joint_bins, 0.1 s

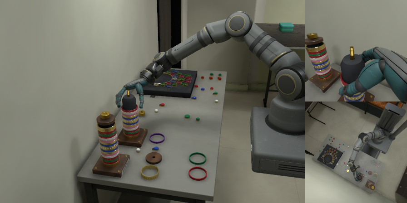R joints 43 56 39 80 45 42 -52, 609 25 150, -7 74 -67, 98 18 10, 68, tips 13 -1 105, 18 80 105, 3 80 106. Torso joints 537. Base. Camera 262 980 709, 23 -85 -48, -97 -24 -4

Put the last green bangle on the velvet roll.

126 137 122 106 119 151 131 217 128 128 128 128 128 128 128 128 128 128 128 128 128
